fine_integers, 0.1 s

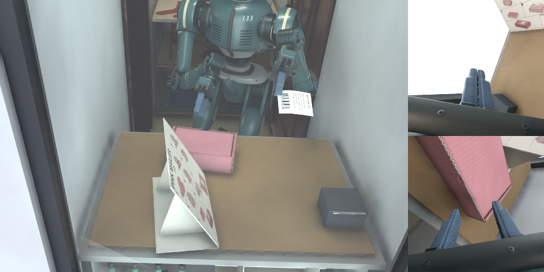R 499 0 939, 72 -3 -69, 69 -2 72, 50. L 660 309 1175, 88 11 -47, -43 -23 -87, 0. Base. Camera 1781 461 1769, -78 -26 -57, -35 94 4
49863,8,93857,17718,17063,7239,5035,66029,30874,117505,-17858,13086,-9640,0,0,0,0

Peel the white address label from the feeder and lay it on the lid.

49880,-38,93843,17723,17073,7259,5035,66064,30819,117507,-17860,13080,-9614,5,-493,-639,700
